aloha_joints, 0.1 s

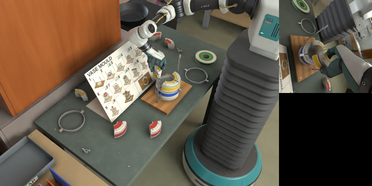R joints 3 68 99 107 -104 -122, 320 -426 201, 21 16 -97, -67 74 -2, 25, tips 16 26 124, 24 66 125, 6 65 125, -10 43 56, -22 42 51. Torso joints 444. Base. Camera 1234 151 1148, -55 -42 -72, -60 80 0
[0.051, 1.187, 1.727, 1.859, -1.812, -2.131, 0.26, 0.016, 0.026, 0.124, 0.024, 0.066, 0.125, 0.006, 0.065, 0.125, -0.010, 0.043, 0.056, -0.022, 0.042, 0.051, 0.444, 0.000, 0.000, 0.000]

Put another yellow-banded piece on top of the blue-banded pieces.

[0.015, 1.141, 1.753, 1.795, -1.850, -2.188, 0.11, 0.017, 0.046, 0.118, 0.022, 0.056, 0.122, 0.006, 0.056, 0.122, -0.010, 0.044, 0.055, -0.021, 0.041, 0.052, 0.444, 0.000, 0.000, 0.000]
